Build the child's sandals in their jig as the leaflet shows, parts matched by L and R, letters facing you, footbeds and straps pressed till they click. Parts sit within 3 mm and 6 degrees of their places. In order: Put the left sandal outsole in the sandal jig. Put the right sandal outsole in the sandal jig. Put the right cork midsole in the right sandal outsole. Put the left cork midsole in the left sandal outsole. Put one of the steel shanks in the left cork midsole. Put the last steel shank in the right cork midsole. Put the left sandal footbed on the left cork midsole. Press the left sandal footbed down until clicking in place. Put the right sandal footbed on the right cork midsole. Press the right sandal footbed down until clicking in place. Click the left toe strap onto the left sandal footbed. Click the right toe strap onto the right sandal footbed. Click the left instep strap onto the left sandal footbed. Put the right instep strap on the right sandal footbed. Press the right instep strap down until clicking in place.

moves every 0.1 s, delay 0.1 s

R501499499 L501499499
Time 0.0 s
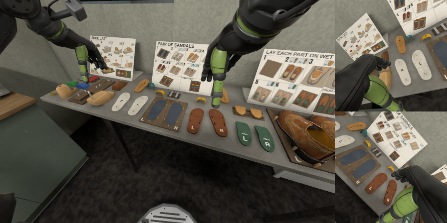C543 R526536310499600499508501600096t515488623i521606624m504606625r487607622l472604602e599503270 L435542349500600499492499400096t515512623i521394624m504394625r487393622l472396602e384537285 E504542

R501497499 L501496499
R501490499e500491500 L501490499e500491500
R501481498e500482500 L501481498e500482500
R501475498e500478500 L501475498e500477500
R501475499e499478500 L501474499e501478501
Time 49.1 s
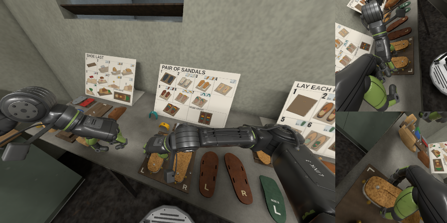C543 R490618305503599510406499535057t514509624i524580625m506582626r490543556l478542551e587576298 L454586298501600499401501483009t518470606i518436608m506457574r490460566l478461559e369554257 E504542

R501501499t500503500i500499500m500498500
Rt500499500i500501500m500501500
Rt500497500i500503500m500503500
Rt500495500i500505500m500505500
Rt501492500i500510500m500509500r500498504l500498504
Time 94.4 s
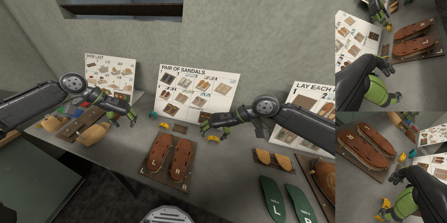C543 R553606323499600500405499531066t515506624i524587625m506587626r490540566l479539559e626565262 L453592330500600500401500488045t515483625i524424625m506423625r490460566l479461560e377558278 E504542

R507503504 L499499499
R502502501 Le499496499
hold
hold
hold
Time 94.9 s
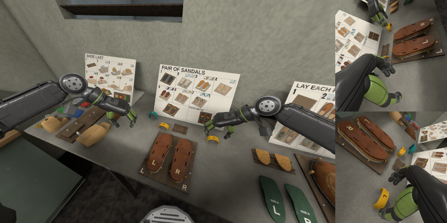C543 R558609326500600500405500530066t515506624i524587625m506587625r490540566l479539559e626564261 L453592330500600500401500488045t515483625i524424625m506423625r490460566l479461560e377557278 E504542

R500508501
R500516504
R500521503
R500521500t500506500i500494500m500494500
R501515499t500512500i500488500m500488500
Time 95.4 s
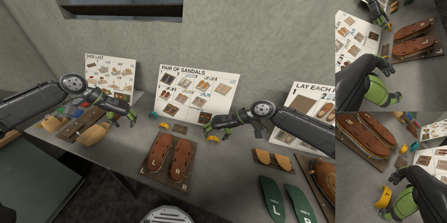C543 R558615327500600500405500530066t515506624i524587625m506587625r490540566l479539559e626567262 L453592330500600500401500488045t515483625i524424625m506423625r490460566l479461560e377557278 E504542

R500508499i500488500m500488500
Rt500502500i500499500m500499500
Rt500506499i500499500m500499499r500501498l500500499
Rt501512499i499497500m500498499r500500497l500500497
Rm500496499l501500497
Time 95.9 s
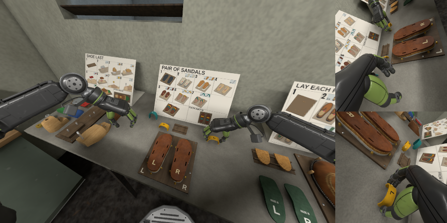C543 R558619327500600500405500530051t515513624i524579625m507579625r490540565l479539559e625569262 L453592330500600500401500488045t515483625i524424625m506423625r490460566l479461560e377557278 E504542

Rt501512499i499493499m500494499r500500497
R500495499i500493499m500493499r500500497l501501498
R497488498l500500498
R483477496r500500497l500500498
R467471494m499495499l500500498
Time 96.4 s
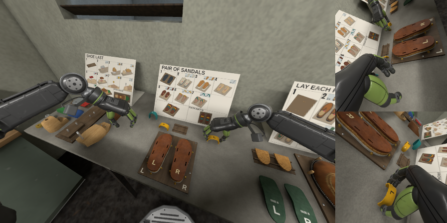C543 R557617327500600500405500530049t515514624i524579625m507578625r491540561l479540555e625568262 L453592330500600500401500488045t515483625i524424625m506423625r490460566l479461560e377557278 E504542

R455475492500501500500r499501497l500501498
R450483491
R448489491500502500500e481496530
R448493492500502501500r500501499l500501498
R448495491
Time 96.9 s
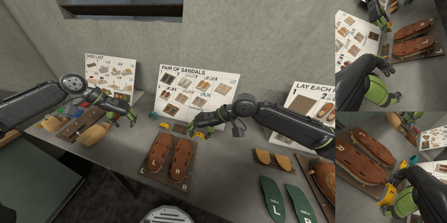C543 R534606324501600500405501532049t515514625i524579625m506578625r490541558l479541553e618565275 L453592330500600500401500488045t515483625i524424625m506423625r490460566l479461560e377557278 E504542

R449497491500501501500
R449499491500502500500r500501499
R449501491
R457504493
R468505494500501501500
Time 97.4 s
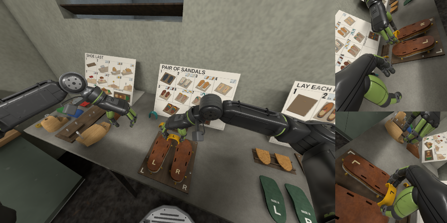C543 R505606320501600500406501535049t515514625i524579625m506578625r490542556l478541551e600566293 L453592330500600500401500488045t515483625i524424625m506423625r490460566l479461560e377557278 E504542

R481505495
R491503497
R497501499
hold
R501499499
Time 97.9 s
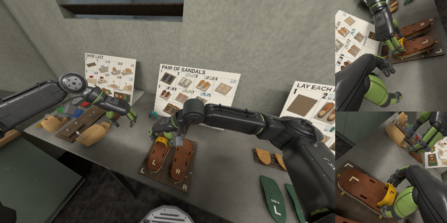C543 R495608319500600500406500535049t515514625i524579625m506578625r490542556l478541551e592568298 L453592330500600500401500488045t515483625i524424625m506423625r490460566l479461560e378557278 E504542

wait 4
R502499499
hold
hold
hold
R501500499500499500500
R501502500500498500500
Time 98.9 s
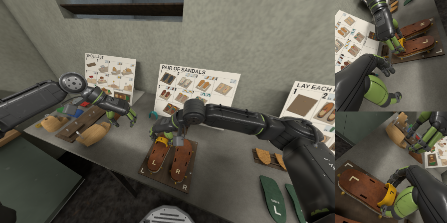C543 R495608319500600500406500535049t515514625i524579625m506578625r490542556l478541551e592568297 L453592330500600500401500488045t515483625i524424625m506423625r490460566l479461560e378557278 E504542

R501504500
R501505500500499500500
R501505499
R501504498
R501502498e501498500
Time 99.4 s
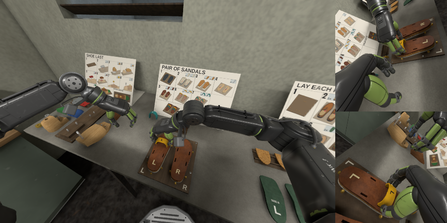C543 R495611319500600500406500533049t515514625i524579625m506578625r490542556l478541551e592570297 L453592330500600500401500488045t515483625i524424625m506423625r490460566l479461560e378557278 E504542

hold
hold
R501503499t501515498i499492499m500493499r500501500
R501507499t502525495i499487498m500488497l500500501
R501509499t502532492i498484497m500485496
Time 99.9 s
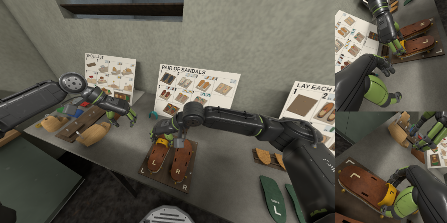C543 R495612319500600500406500533049t515514624i524578625m506578625r490542556l478541551e592569297 L453592330500600500401500488045t515483625i524424625m506423625r490460566l479461560e378557278 E504542

R501512499t503533492
R501514499
R501516499i499485498l500500499
R501518499
hold
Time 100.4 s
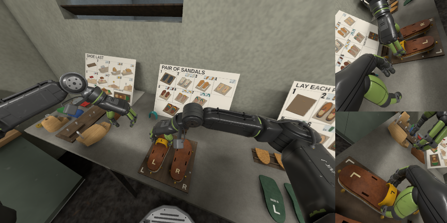C543 R495613320499600501406499533048t514514624i523577625m506577624r490543556l478541551e592571298 L453592331500600500401500488045t515483625i524424625m506423625r490460566l479461560e377557279 E504542

R502509498
R502499498t502525496i499489499m500490498
R502498499t501508499i500496499m500496499
R501498498t500498500i500501500m500500499
Rt499496500i500503500m500503500
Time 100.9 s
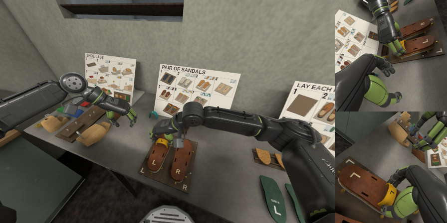C543 R495612319500600499406501533049t515514624i523578625m506578625r490543556l478541551e592570297 L453592331500600500401500488045t515483625i524424625m506423625r490460566l479461560e378557278 E504542

Rt500495500i500504500m500504500
R501499499t500495500i500505500m500506500r500498503l501499503
Rt500498500m500504500r500499503
Rr500498507l501498506
Rt501501500l500499503
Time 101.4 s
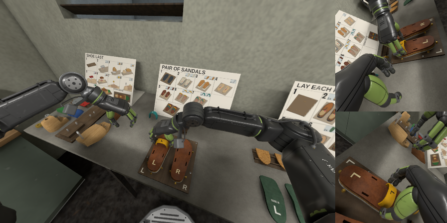C543 R495612319500600500406500533061t514508624i523584625m506584625r490542559l478540553e592570297 L453591330500600500401500488045t515483625i524424625m506423625r490460566l479461560e378557278 E504542

R501491499r500500504
R501478498r500500502l500500502
R502477509500501500500t500498500i500503500m500503501r500500502l500500503
R503490530500503500500l501500502
R503501545500504500500l501500502
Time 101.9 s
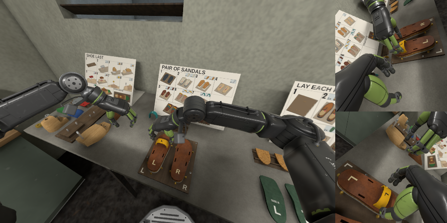C543 R495605321500600500406500534061t515509624i523585625m506585625r490541565l478539558e592566298 L453592330500600500401500488045t515483625i524424625m506423625r490460566l479461560e378557278 E504542

R504505548500504500500
R504504544501504500500l500500501e489499505
R503503535501504501500e489498505
R503502525
R502502514501501500500
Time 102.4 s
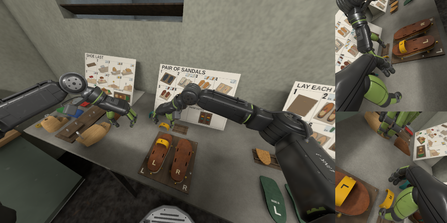C543 R497608344500600499409500541065t515507624i523587625m506587626r490541566l479539560e586566300 L453592330500600500401500488045t515483625i524424625m506423625r490460566l479461560e378557278 E504542

R501500506
hold
R501499499
hold
hold
R501510500
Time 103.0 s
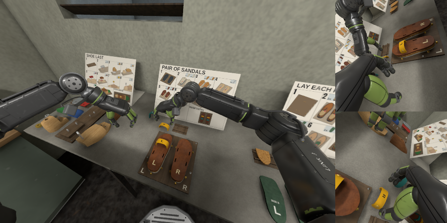C543 R497608349500600500409500541065t515507624i523587625m506587626r490541566l479539560e584567301 L453592330500600500401500488045t515483625i524424625m506423625r490460566l479461560e378557278 E504542

R500520501500501500500
R500522500
R500519500t500506500i500494500m500494500
R501513499t500512500i500488500m500488500
R501506499t500512500i500488500m500488500
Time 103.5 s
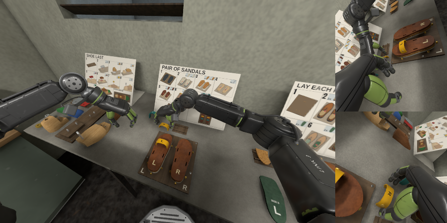C543 R497618349500600500409500542063t515508624i523586625m506586626r490541566l479539560e583572300 L453592330500600500401500488045t515483625i524424625m506423625r490460566l479461560e378557278 E504542

R501502499t500504500i500499500m500498499
Rt501507500i500499500m500499499r500500498l500500498
Rt501512499i500497500m500497499r500500497l501500497
Rt501511499m500496499
R501500499t501512498i500493499m500494499r500500497l501501497
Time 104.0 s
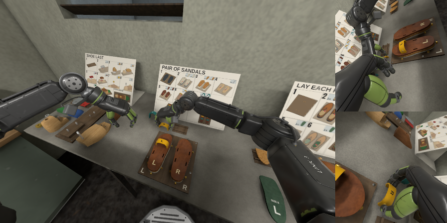C543 R497619349500600500409500542050t515515625i524580626m507579625r490541564l479539558e583573300 L453592330500600500401500488045t515483625i524424625m506423625r490460566l479461560e378557278 E504542

R500495498r500500497
R501487497l500500498
R506472489r499500497l500500498
R513462478500499500500
R519464468500498500500r500501497l500501498e527482491
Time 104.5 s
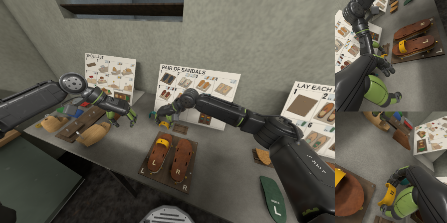C543 R498614347500600500409500542049t515515624i524579625m507579625r490541560l479540554e585570300 L453592330500600500401500488045t515483625i524424625m506423625r490460566l479461560e378557277 E504542

R523474461500497500500e530486487
R526484456500497500500e533492482
R526492455499497500500r499501499l500501498
R526500455499497500500
R525507456
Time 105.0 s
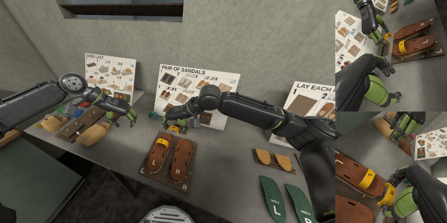C543 R509601327500600501407500538049t515515624i524579625m507579625r490542557l479541552e602564292 L453592330500600500401500488045t515483625i524424625m506423625r490460566l479461560e377557278 E504542

R521512464499498500500r500501499
R516515473
R509513484
R504509493
hold
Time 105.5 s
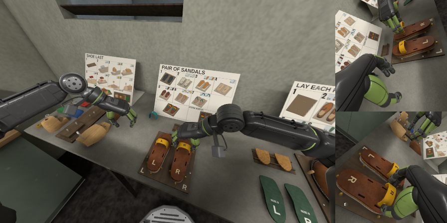C543 R519607310500600500406500535049t515515624i524579625m507579625r490543556l478542551e614567281 L453592330500600500401500488045t515483625i524424625m506423625r490460566l479461560e377557278 E504542

R500500498
hold
hold
hold
R500501500
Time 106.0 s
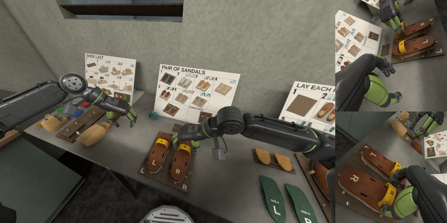C543 R519608310500600500406500535049t515515624i524579625m507579625r490543556l478542551e614568280 L453592330500600500401500488045t515483625i524424625m506423625r490460566l479461560e377557278 E504542

R499504501
R499505500
R500504499
R501504499
R501503499
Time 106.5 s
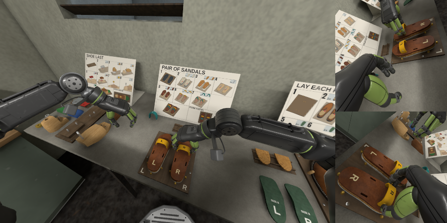C543 R519611310500600500406500535049t515515624i524579625m507579625r490543556l478542551e614569280 L453592330500600500401500488045t515483625i524424625m506423625r490460566l479461560e377557278 E504542

R501501499
hold
hold
R501503499t502520497i498490499m499491498r500500501l500500501
R501507499t503531493i498485498m499486497
R501509499t503532492i498484497m499485496
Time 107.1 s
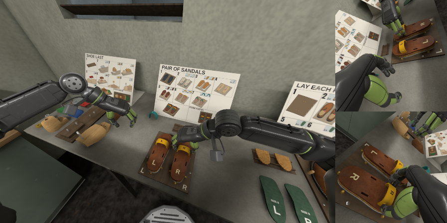C543 R519612310500600500406500535048t515515624i524579625m507579625r490543556l478542551e614570280 L453592330500600500401500488045t515483625i524424625m506423625r490460566l479461560e377557278 E504542

R501511499t503533491i499483497r500500499
R501513499i499484497m500485496
R501516500l500500499
R502518499
R502517499
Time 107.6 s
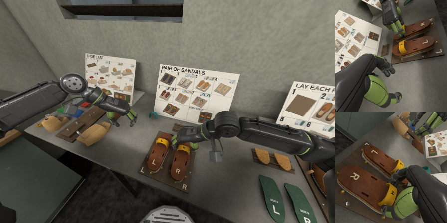C543 R518613311499600501406499535048t515515624i523578625m507577624r490542556l478542551e613571281 L453592331500600500401500488045t515483625i524424625m506423625r490460566l479461560e377557279 E504542

R502508499
R502499499t502526496i499488499m499489498e501495501
R502498499t500508499i500496500m500496499
R502498499t500498500i500501500m500501500
Rt500496500i500503500m500503500
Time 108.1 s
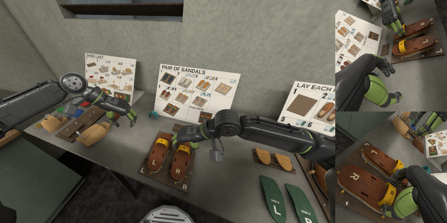C543 R519612310500600499406500535048t516515624i524579625m506578625r490542556l478542551e614569280 L453592331500600500401500488045t515483625i524424625m506423625r490460566l479461560e378557278 E504542

R501498498t500495500i500504500m500504500
Rt500494500i500506500m500506500r500500503l501499504
Rt500497500i500503500m500504500r500499504l500499503
R500497499r500498507l501498506 L502500501t500506500i500494501m500494501
R500485499r500499504l500499502 L508501510500502500500
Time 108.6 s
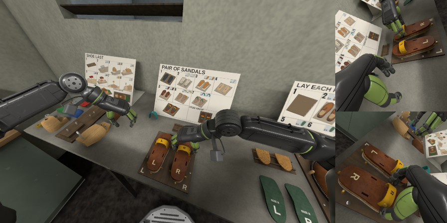C543 R519611310500600500406500535061t515508624i524585625m507584625r490542558l478541553e614569280 L453591330500600500401500488045t515483625i524424625m506423625r490460566l479461560e377557278 E504542

R502473498r500500504l500500502 L516503520500505500500m500496500
R514470496r500500502l500500502 L525508529500509501500
R526473493500502500500r500500502 L532512534500513501500
R534477490500503500500r500500502 L533512537500515500500e542505542
R536481489500503500500r500500502l501500501 L531510538501516500500e547502540
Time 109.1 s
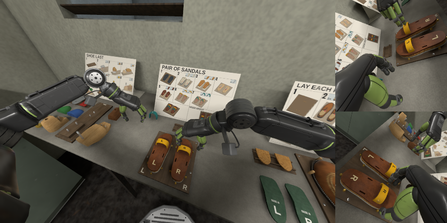C543 R524600309500600500407500536061t515508624i524585625m507585625r490541564l478540557e618563276 L463595343500600499400500501056t515489625i524418626m506418625r490460566l479461560e389560293 E504542

R531486490l501500501 L527509541502516501500e553500538
R524491492500501499500r500499501 L524509542501514501500
R516494495l500500501 L519508537501509500500
R508497497 L513507529501505500500
R502498498 L507504518
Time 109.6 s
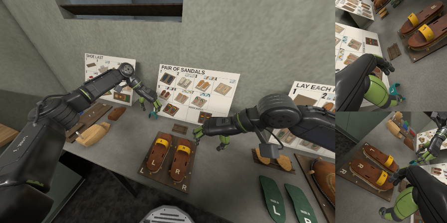C543 R539593304500600500408500540061t515508624i524585625m507585625r490540566l479540559e626559261 L477602365500600499404500527056t515489625i524418626m506418625r490460566l479461560e417560312 E504542

L503502508501501500500
R499499499500500500500 L500501502
R499499499
hold
hold
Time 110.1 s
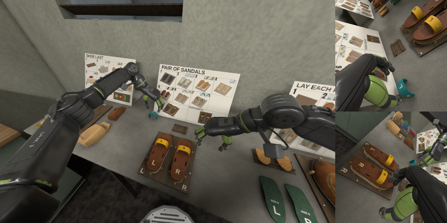C543 R540593304500600500408500540061t515508624i524585625m507585625r490540566l478540559e627559260 L480604370500600500405500530056t515489625i524418626m506418625r490460566l479461560e426560314 E504542

hold
L499499499
R498499499
R497499499
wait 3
L497507498500499500500
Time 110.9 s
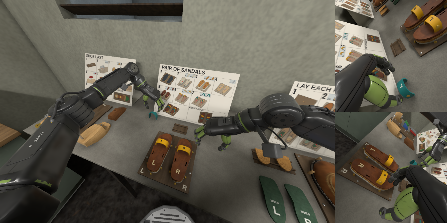C543 R539593304500600500408500539061t515508624i524585625m507585625r490540566l478540559e627559261 L480604370500600500405500530056t515489625i524418626m506418625r490460566l479461560e426560314 E504542

L495516498
L495522498500499500500
L498522499t500493499i500505499m500506500
L499516499t500487499i500511499m500512500
L500508499t500488500i500512500
